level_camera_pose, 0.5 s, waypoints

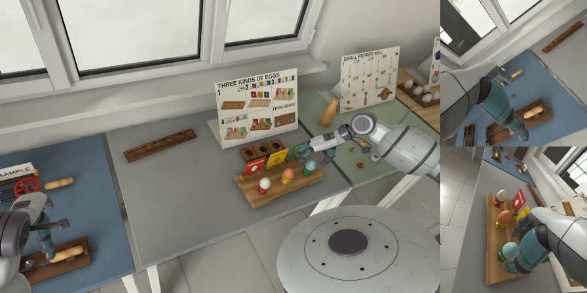R 479 913 756, 0 100 0, -100 0 5, 64, tips 21 15 153, 30 100 155, 6 100 154. L -371 761 347, 0 100 0, 41 0 -91, 119, tips 21 14 152, 30 -130 154, 6 -130 154. Base. Camera 1022, 8 75 66, 99 -10 0
R620728439500600500400500505064t500500500i500500500m500500500 L407690337500600500541500409119t500500500i500500500m500500500 B500500500

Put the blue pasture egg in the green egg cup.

R620711439500600500400500505064
